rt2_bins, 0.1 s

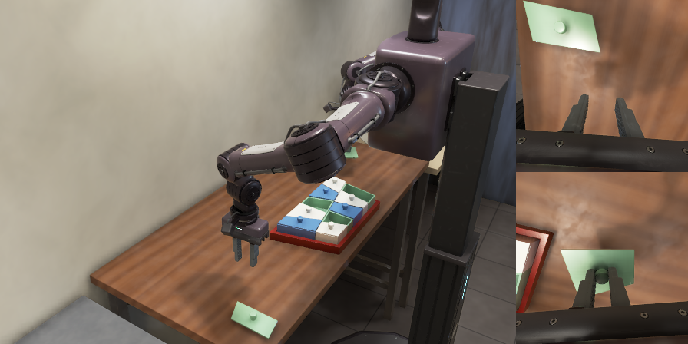R 357 -313 968, 0 0 -100, 32 -95 0, 17. L 299 422 953, 0 0 -100, 100 7 0, 36. Base. Camera -307 1244 1739, 50 -73 -46, -83 -56 -1

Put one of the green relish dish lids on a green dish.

0 126 146 128 128 128 146 232 123 133 128 129 128 130 172 128 128 128
